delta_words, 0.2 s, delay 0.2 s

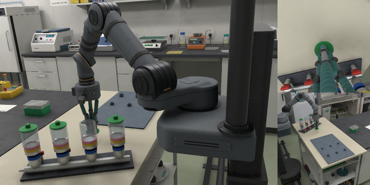R -229 492 1054, -1 100 0, 80 0 60, 14. Base. Camera 564, -2 31 95, 100 6 0

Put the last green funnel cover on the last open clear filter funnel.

R right 6 up 63 near 45 close 6 B500500500
